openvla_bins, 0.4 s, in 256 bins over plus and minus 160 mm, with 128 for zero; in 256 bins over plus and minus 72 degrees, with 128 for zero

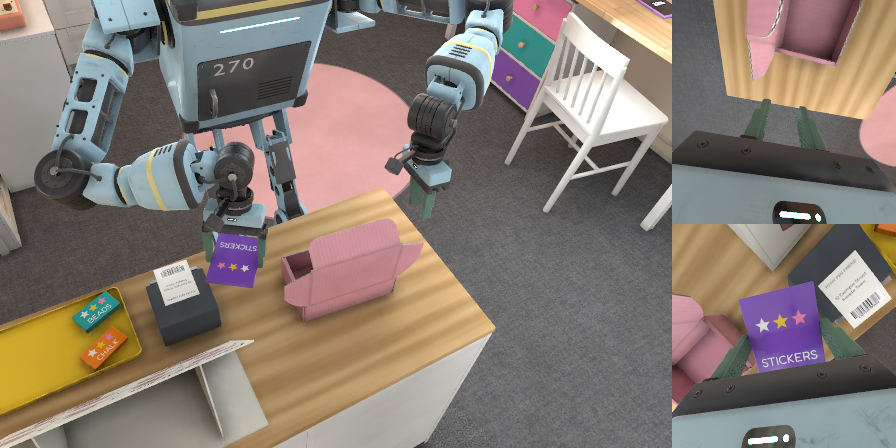R -205 69 1101, -10 84 53, -99 -11 0, 94. L 174 -38 1121, 0 76 66, -38 -61 70, 37. Base. Camera 1034, 7 -64 -77

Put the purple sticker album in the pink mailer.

203 122 157 129 114 111 200 128 128 128 128 128 128 86 128 128 128
